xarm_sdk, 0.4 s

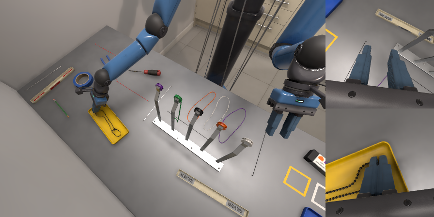R 657 -511 21, 48 -31 -82, -55 -84 0, 3. L 522 227 264, 63 16 -76, 24 -97 0, 30. Base. Camera 785 4 712, -37 -25 -90, -45 89 -6
right.set_servo_cartesian([657.0, -511.2, 20.8, -179.8, -35.1, -33.4])
right.set_gripper_position(25)
left.set_servo_cartesian([522.4, 226.8, 264.5, -179.6, -40.3, 13.7])
left.set_gripper_position(268)
base.move(0.0, 0.0, 0.0)

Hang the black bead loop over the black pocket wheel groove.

right.set_servo_cartesian([658.7, -506.4, 47.5, -179.9, -34.8, -32.9])
right.set_gripper_position(0)
left.set_servo_cartesian([522.5, 226.3, 264.3, -179.6, -40.3, 13.7])
base.move(0.1, 0.0, 0.0)
